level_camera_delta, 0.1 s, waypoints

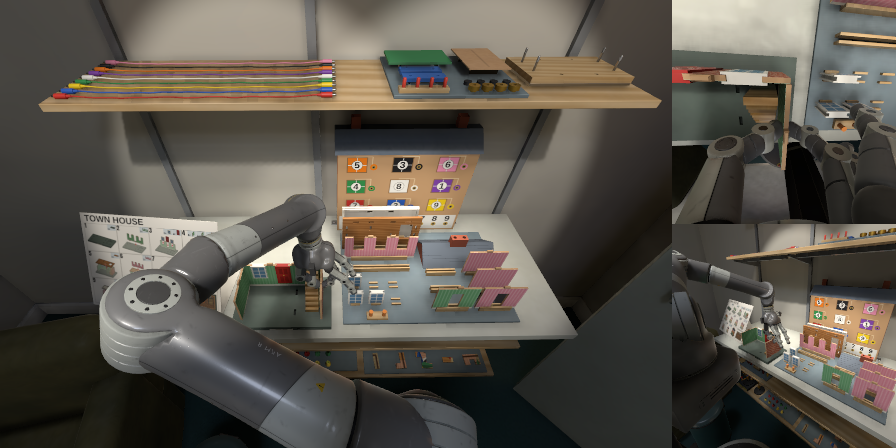R -45 767 540, 11 99 0, 99 -11 1, 0, tips 0 -12 175, 30 95 176, 0 11 177, -30 94 176. Base. Camera 889, 0 70 72, 100 0 0

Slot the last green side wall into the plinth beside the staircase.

R500505500500500500500t500520490i500501499m500467481r500500500 B500500500
